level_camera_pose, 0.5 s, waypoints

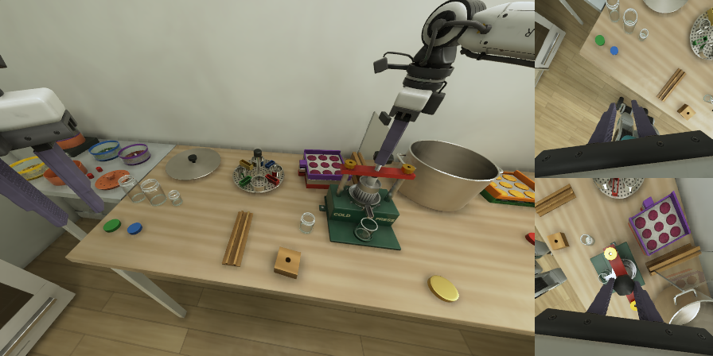R 305 263 388, 0 100 0, 66 0 75, 44. L -301 225 179, 0 100 0, 82 0 57, 36. Base. Head 0 41. Camera 502, 0 66 75, 100 0 0
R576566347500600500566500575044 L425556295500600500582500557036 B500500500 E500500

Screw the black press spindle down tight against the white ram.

R576566347500600500573500568059
